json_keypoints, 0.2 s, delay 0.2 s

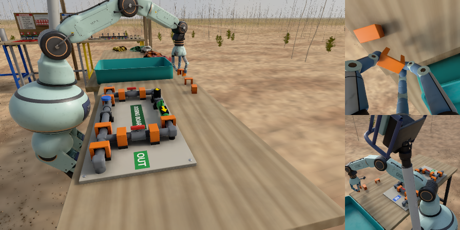R 593 245 893, -1 1 -100, -56 83 1, 30, tips 0 -57 146, 5 3 146, -5 3 146. Base. Camera 265 -1022 1197, 20 88 -43, 98 -22 -1
{"arm": {"points": [593.6, 244.0, 1012.9, 606.6, 224.4, 892.6, 578.7, 265.4, 893.2], "thumb": [0.0, -57.1, 146.1], "index": [4.6, 3.2, 146.3], "middle": [-4.7, 3.1, 146.4]}, "base": [0.0, 0.0, 0.000]}

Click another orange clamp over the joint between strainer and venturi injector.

{"arm": {"points": [570.1, 182.2, 1070.6, 578.8, 150.9, 950.3, 559.1, 215.1, 951.0], "thumb": [0.0, -10.6, 133.2], "index": [-35.8, -20.6, 97.0], "middle": [36.3, -20.7, 97.1]}, "base": [-0.1, 0.0, 0.000]}
